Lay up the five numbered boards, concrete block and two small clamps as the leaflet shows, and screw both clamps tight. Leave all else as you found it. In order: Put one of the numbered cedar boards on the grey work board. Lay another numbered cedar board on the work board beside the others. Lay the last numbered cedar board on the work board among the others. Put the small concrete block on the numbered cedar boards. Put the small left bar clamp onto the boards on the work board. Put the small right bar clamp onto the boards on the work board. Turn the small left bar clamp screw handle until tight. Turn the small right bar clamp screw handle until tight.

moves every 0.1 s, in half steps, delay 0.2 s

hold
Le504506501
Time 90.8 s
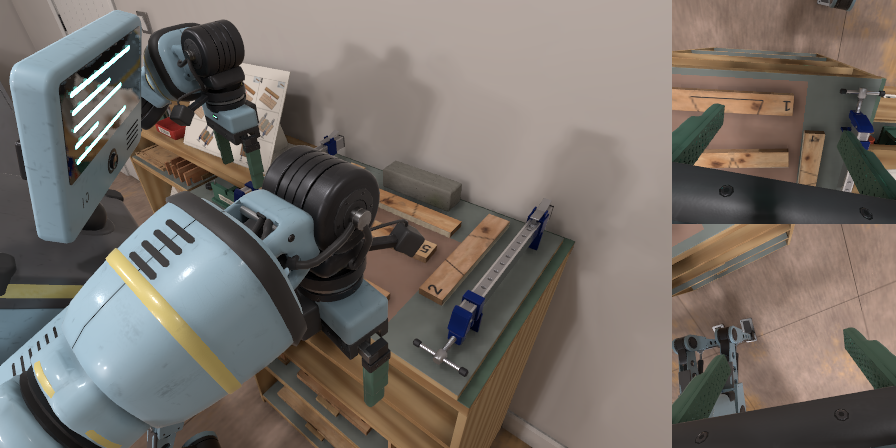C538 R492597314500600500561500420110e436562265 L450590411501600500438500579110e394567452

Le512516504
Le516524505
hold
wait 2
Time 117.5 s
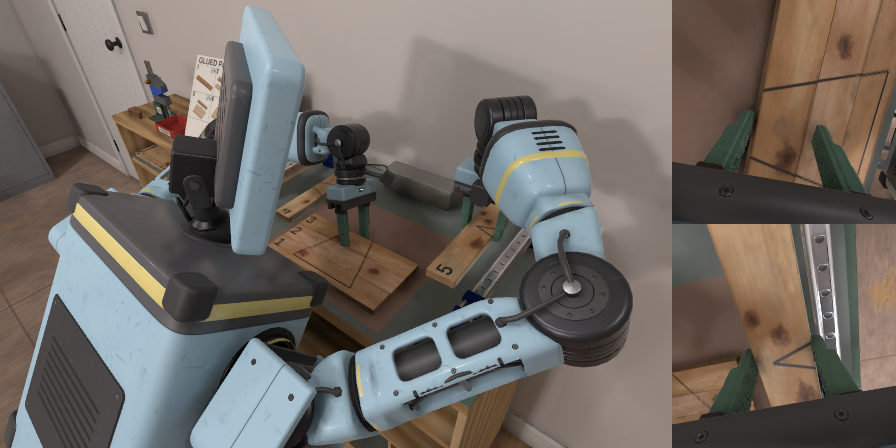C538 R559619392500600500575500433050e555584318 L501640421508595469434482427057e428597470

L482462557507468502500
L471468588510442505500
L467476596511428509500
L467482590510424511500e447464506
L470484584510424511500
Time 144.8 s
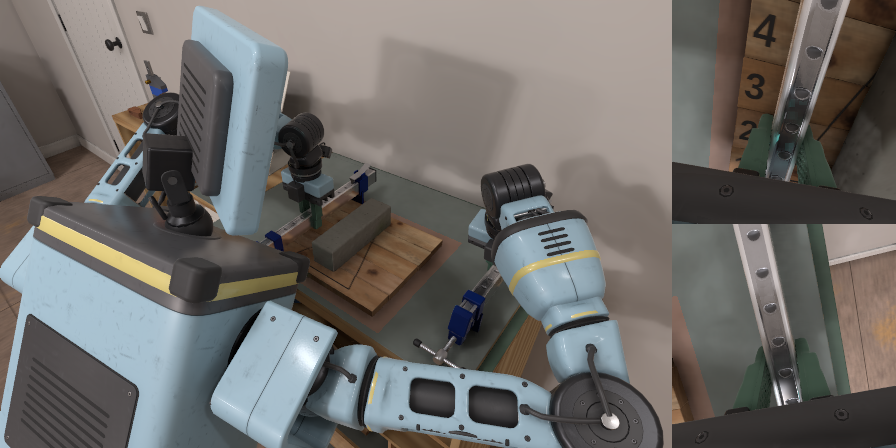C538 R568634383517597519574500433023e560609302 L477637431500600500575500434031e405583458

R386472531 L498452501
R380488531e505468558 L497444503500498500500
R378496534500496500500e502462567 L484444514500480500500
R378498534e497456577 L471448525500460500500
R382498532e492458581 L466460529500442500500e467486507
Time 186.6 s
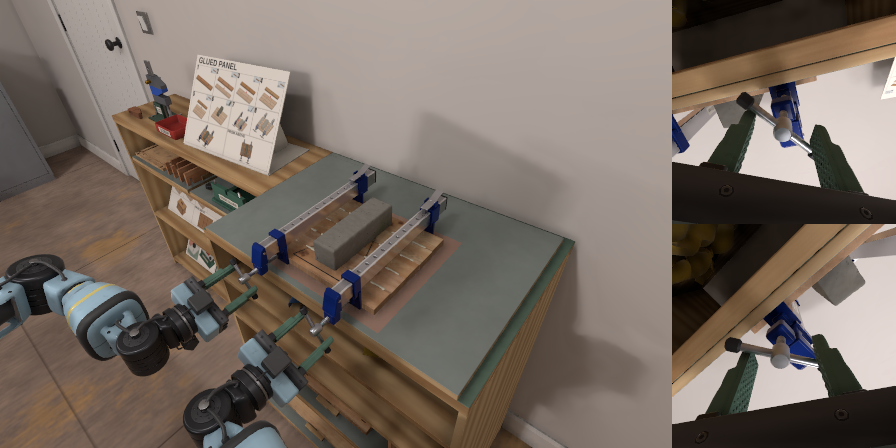C538 R482640361567500574449428546054e489635257 L443641394567500574449427546054e341632392

R503500501583500592500 L504498499584502591500
R501500502583500592500e475572494 L502498499584500591500e523420494
R501500504583500594500 L502500499584500591500
R499498504583498594500e463570498 L502500499584502591500e530418483
R499498503585498593500 L502500499585502593500
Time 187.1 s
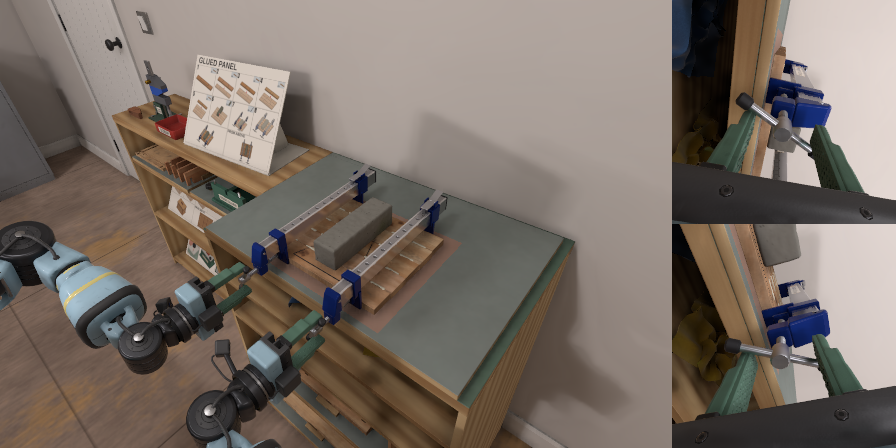C538 R483641360568501574525406477055e483655254 L444640395567500574526406477054e346613392

R499498503585500593500e452572502 L501500497588502595500e538414468
R499496503586500595500 L501500497588502595500
R501494502581500588500e441564508 L501500497581502588500e542420456
R501494502554500558500 L501500497554502558500
R501492502526500525500 L501498497524502528500
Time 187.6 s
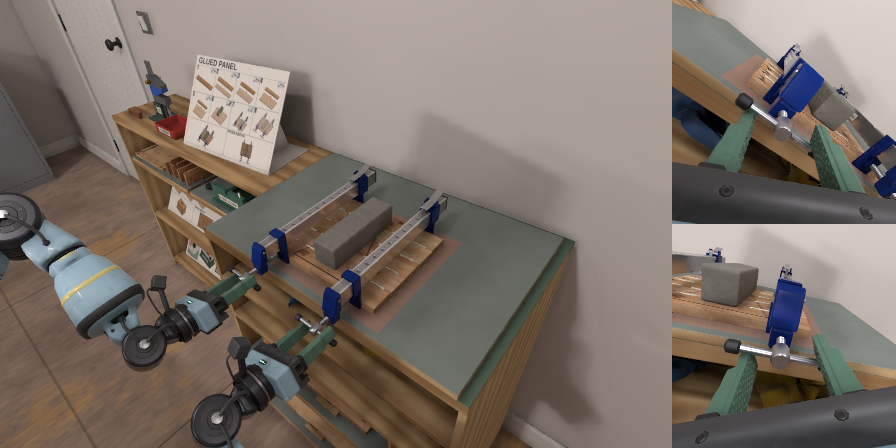C538 R483641361567501574573481434055e470672254 L444640395567500574573481434055e355592384

hold
hold
hold
R497492499495500491500 L499498496492502490500e483528519
R492492496481500475500 L496496495478502474500e462560538
R478494480474500469500 L481496483475500471500e463560534
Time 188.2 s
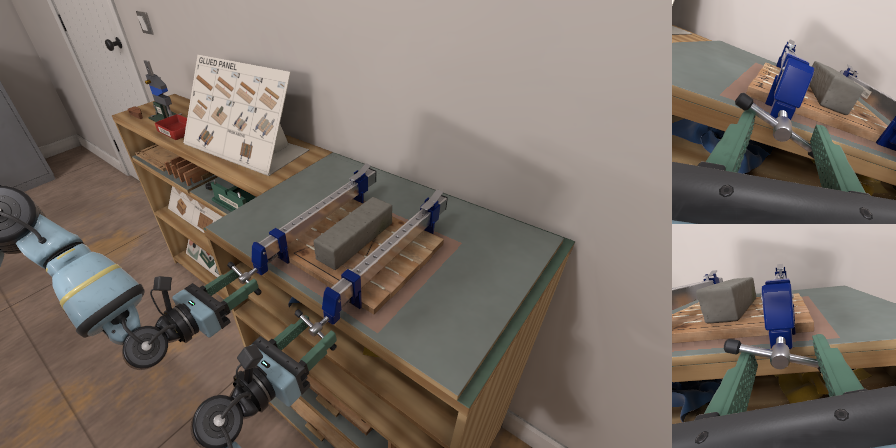C538 R483641361567500574573481434053e469673254 L444640395567500574573481434053e355593384

R464498464476500472500 L465498466476500472500
R455502450480500479500 L455500450481500477500
R451500443486500484500e505504479 L449500446486500484500
R451502443490500489500e502506480 L449500444492500490500
R453500449494500494500e497510484 L453500449496500493500
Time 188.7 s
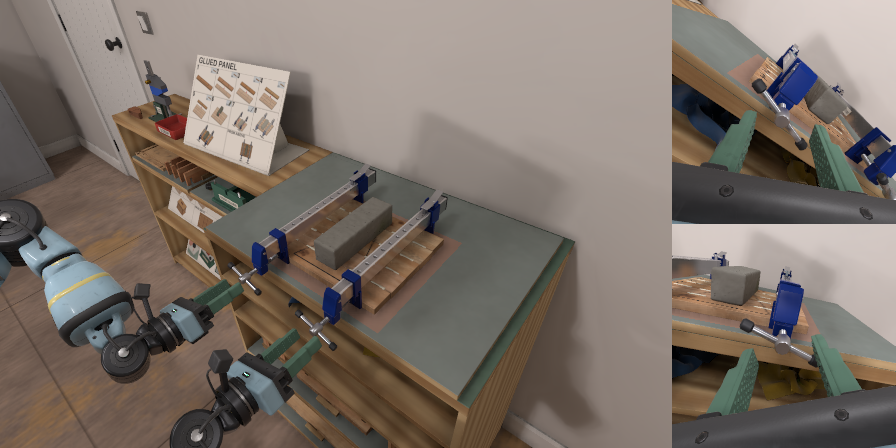C538 R473641350567500574565451441053e473672249 L434640385567500574565452441053e348603390

R468500462e495508491 L467500465
R483502481 L481500481
R493502492 L493500492
R497500499
hold
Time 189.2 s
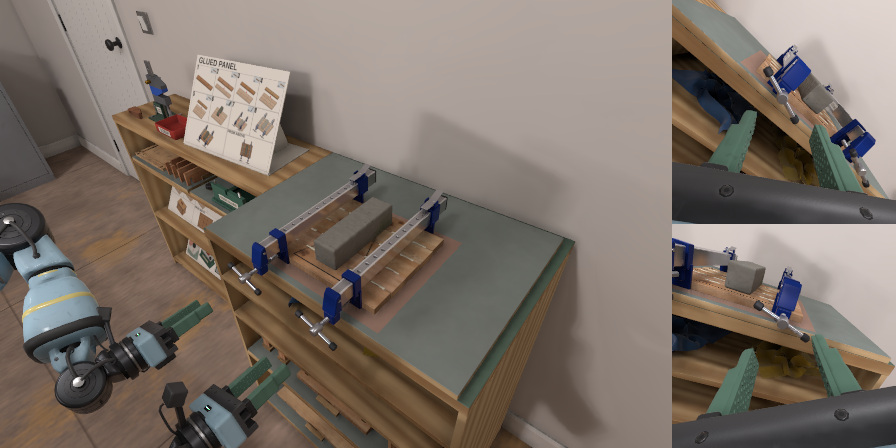C538 R465641342567500574563448443053e472673247 L426640376568500574563449442053e348605390

hold
hold
hold
hold
hold
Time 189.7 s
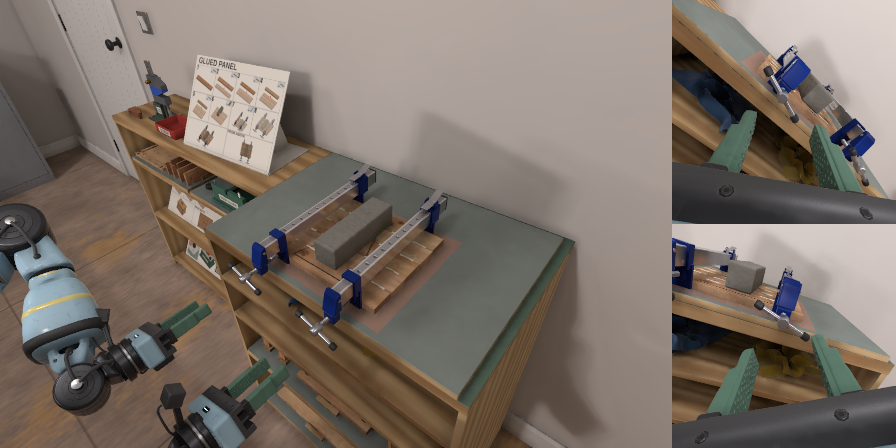C538 R465641342567500574563448443053e472673247 L426640376567500574563449442053e349605390

hold
hold
hold
hold
hold
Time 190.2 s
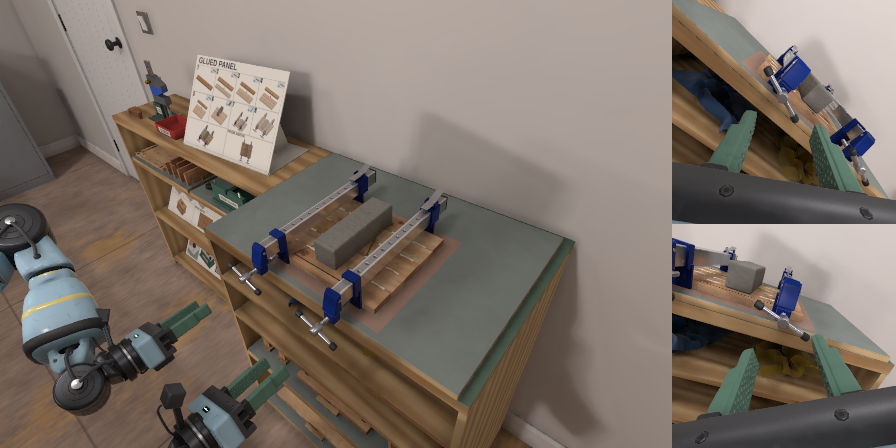C538 R465641342567500574563448443053e472673247 L426640376567500574563449442053e349605390

done
